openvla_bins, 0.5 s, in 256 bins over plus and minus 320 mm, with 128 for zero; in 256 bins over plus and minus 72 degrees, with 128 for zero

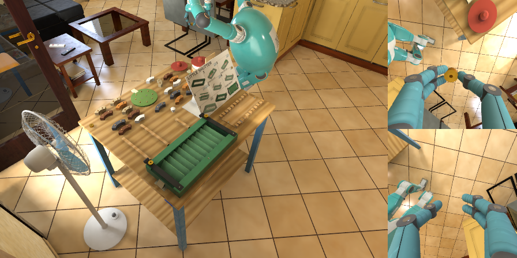R 122 -1016 2267, -1 67 74, -32 -70 64, 37, tips 0 -28 146, 12 26 147, -12 27 146. L -16 -814 1886, 1 68 73, -99 12 -10, 17, tips 0 17 145, 12 -17 146, -12 -18 146. Base. Camera 1122, 0 -67 -74

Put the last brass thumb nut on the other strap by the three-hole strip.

128 128 128 128 128 128 76 128 128 128 128 128 128 128 128 128 128 128 128 128 128 128 5 128 128 128 128 128 128 128 128 128 182 115 142
